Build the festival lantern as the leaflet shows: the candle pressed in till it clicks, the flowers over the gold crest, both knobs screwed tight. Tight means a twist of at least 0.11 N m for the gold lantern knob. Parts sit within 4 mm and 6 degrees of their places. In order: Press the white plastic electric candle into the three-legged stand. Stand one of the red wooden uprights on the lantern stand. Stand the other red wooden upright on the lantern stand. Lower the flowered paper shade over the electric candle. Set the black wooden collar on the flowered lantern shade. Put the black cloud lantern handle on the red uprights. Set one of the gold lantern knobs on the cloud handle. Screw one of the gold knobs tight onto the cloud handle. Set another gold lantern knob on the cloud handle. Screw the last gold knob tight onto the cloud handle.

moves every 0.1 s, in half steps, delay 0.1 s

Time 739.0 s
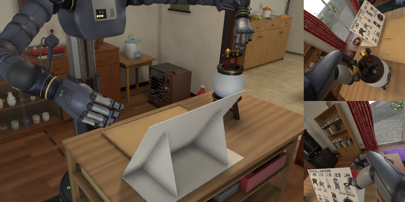C525 R476576402573548548556499417034t515523625i521571625m504571625r488572622l472574609e379562462 L598576556500600499508501600012t521467624i525439625m505439625r490458556l478458551e554527642

hold
L498506500502526500500
L498506500502550500500
L498506500502558500500e517498450
L498506500502554500500
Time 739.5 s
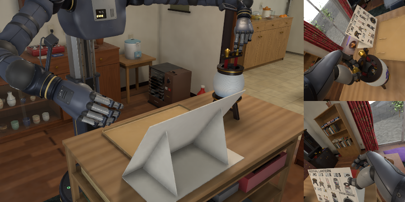C525 R475575402573548548556499417034t515523625i521571625m504571625r488572622l472574609e379562462 L597576556500600500526500597012t520467624i525439625m505439625r490457556l478458551e556528638

L498506500502534500500
Li498511496m501514494
Lt490477490i499506498
hold
hold
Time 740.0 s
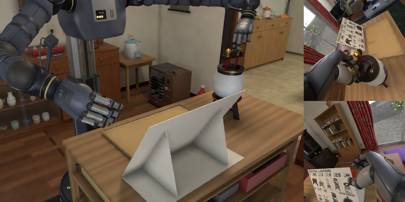C525 R475575402573548548556499417034t515523625i521571625m504571625r488572622l472574609e379562462 L597576556500600500548500588011t517466624i524443624m505437626r490457556l478458551e558528632

hold
L500506500500526500500
L500506502500550500500
L502506500502556502500t492479491i498506498m500518491
L502504498502552500500t507483493m499511495
